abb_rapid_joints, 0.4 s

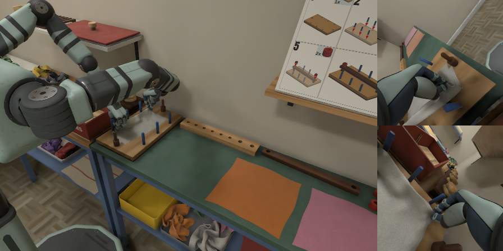R joints 94 8 28 48 -25 -47 -76, 597 -34 64, 1 14 -99, 1 99 14, 0, tips 13 30 104, 18 39 104, 6 38 105, -11 38 103. L joints 118 2 35 107 3 -8 -77, 397 -31 65, 0 13 -99, 1 99 13, 0, tips 14 -39 102, 20 -46 107, 4 -43 105, -11 -38 102. Torso joints 722. Base. Camera -171 -744 694, 69 44 -58, 55 -84 2
T_ROB_R: MoveAbsJ [94.1,8.0,27.6,48.1,-25.0,-47.1,-76.2], vmax, fine, tool0;
T_ROB_R: g_MoveTo 0.0;
T_ROB_R: Set_thumb [12.8,29.7,103.6];
T_ROB_R: Set_index [17.5,38.9,104.3];
T_ROB_R: Set_middle [6.1,38.4,105.2];
T_ROB_R: Set_ring [-10.8,38.1,102.6];
T_ROB_L: MoveAbsJ [117.8,2.0,34.9,107.1,2.8,-8.2,-76.8], vmax, fine, tool0;
T_ROB_L: g_MoveTo 0.0;
T_ROB_L: Set_thumb [14.2,-38.7,101.5];
T_ROB_L: Set_index [19.8,-46.4,106.8];
T_ROB_L: Set_middle [4.1,-43.5,104.5];
T_ROB_L: Set_ring [-10.6,-38.2,102.2];
Set_torso [721.8];
Set_base [0.0,0.0,0.0];

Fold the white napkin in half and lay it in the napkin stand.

T_ROB_R: MoveAbsJ [94.2,8.1,27.4,48.5,-25.1,-46.9,-76.2], vmax, fine, tool0;
T_ROB_R: Set_thumb [15.5,52.1,94.3];
T_ROB_R: Set_index [15.7,24.4,96.2];
T_ROB_R: Set_middle [3.8,31.1,101.3];
T_ROB_R: Set_ring [-10.7,38.8,102.5];
T_ROB_L: MoveAbsJ [117.9,1.9,35.1,107.3,2.9,-8.0,-76.6], vmax, fine, tool0;
T_ROB_L: Set_thumb [16.0,-54.8,93.3];
T_ROB_L: Set_index [15.5,-25.5,97.8];
T_ROB_L: Set_middle [4.0,-37.1,100.8];
T_ROB_L: Set_ring [-10.6,-38.1,102.2];
